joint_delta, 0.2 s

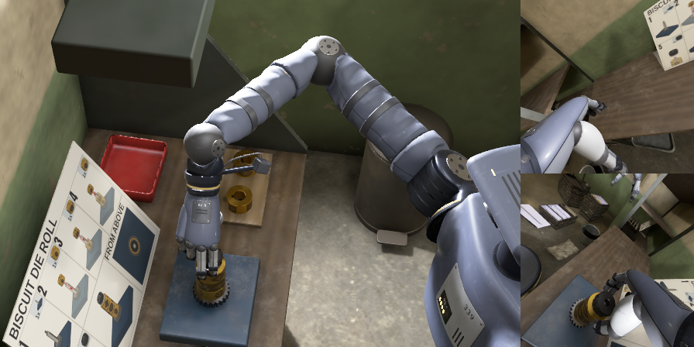R joints 116 63 -110 101 126 -63 -42, 499 -243 169, -1 -1 -100, 29 96 -1, 54, tips 15 12 125, 24 81 125, 6 82 126, -10 41 64, -21 39 58. L joints 98 60 -63 118 78 -97 54, 489 250 271, 0 0 -100, -100 0 0, 96, tips 15 12 123, 21 -106 124, 4 -106 125, -13 -107 122, -28 -104 102. Torso joints 527. Base. Camera 654 611 1520, -17 -59 -79, -97 24 3

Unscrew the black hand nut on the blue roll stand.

R576533429599343599815499t500499500i500501500m500500500r500500501l500500500 L499500500500499501500500 B500500500
